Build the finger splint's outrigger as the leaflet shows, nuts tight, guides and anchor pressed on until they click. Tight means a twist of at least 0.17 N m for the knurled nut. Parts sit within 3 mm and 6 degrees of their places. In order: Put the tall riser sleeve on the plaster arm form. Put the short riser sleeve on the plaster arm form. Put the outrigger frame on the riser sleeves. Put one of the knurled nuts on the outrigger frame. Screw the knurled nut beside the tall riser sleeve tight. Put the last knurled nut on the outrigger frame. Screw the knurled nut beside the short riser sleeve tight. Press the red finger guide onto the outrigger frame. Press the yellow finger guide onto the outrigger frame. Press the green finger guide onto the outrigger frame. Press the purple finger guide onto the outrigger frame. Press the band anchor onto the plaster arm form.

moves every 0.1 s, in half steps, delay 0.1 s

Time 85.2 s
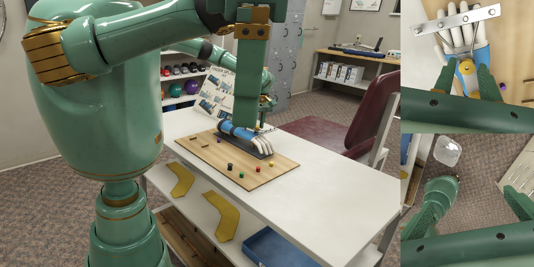C525 R514523321501600500481500402110e510501385 L569624531500600500404500471035e508545561

L500498500498382500500e504490500
L500498500500382498500
L498500500500382498500
L498500500500382500500
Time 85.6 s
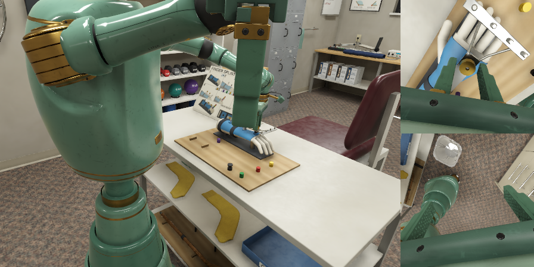C525 R514523321501600500481500402110e510501385 L570624531500600500462500407035e508543561

L498498500498380500500
L500498500498380498500
L500500500500382498500
L498500500500382500500e504490498
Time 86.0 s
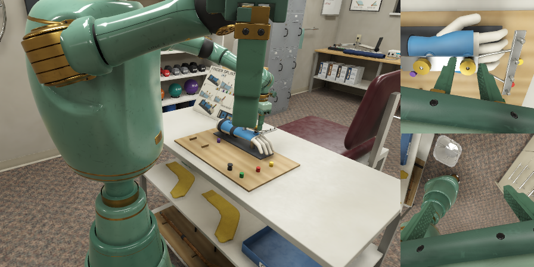C525 R514523321501600500481500402110e510501385 L569624531500600500549500413035e508543562

L498498500500382500500
L500498500500390498479
L498500500500432498500
L498500500500486500500
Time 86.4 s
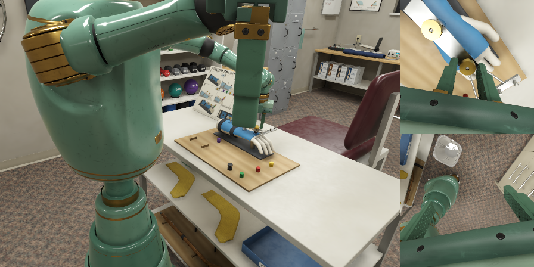C525 R514523321501600500481500402110e510501385 L570624531500600501598500481023e509541561

L498500500500548500500
L498500500500594500500
L498500500500616502500
L498500500500620502500
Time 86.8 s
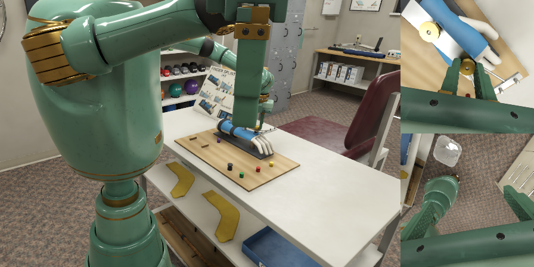C525 R514523321501600500481500402110e510501385 L570624531500600500590500457023e509542561

L498500500500618502500
L498500500502618502500
L498500500502618502500e502500498
L498500500502620502500
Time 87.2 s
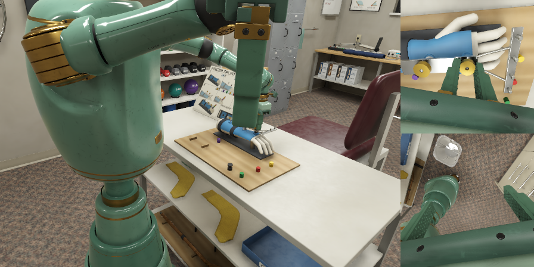C525 R514523321501600500481500402110e510501385 L570624531501600500523500403023e508543562

L498500500502620502500
L498500500502618502500
L498500500502618502500
L498500500502618500500
